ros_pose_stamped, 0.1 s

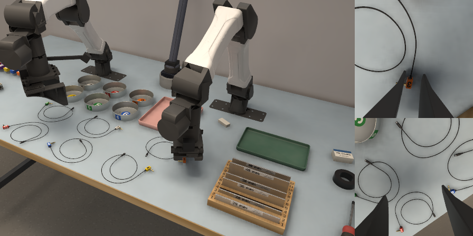R 433 -153 915, -4 0 -100, 56 82 -2, 75. L 389 242 818, -1 2 -100, -46 89 2, 23. Camera 997 488 1378, -76 -34 -56, -44 90 4
right_pose: {position: {x: 0.4330, y: -0.1527, z: 0.9146}, orientation: {x: -0.296, y: -0.955, z: 0.006, w: 0.021}}
right_gripper: {position: 0.0750}
left_pose: {position: {x: 0.3888, y: 0.2423, z: 0.8179}, orientation: {x: 0.236, y: -0.972, z: -0.009, w: 0.003}}
left_gripper: {position: 0.0230}

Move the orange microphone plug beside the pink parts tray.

right_pose: {position: {x: 0.4330, y: -0.1527, z: 0.9146}, orientation: {x: -0.296, y: -0.955, z: 0.006, w: 0.020}}
left_pose: {position: {x: 0.3896, y: 0.2418, z: 0.8121}, orientation: {x: 0.238, y: -0.971, z: -0.008, w: 0.002}}
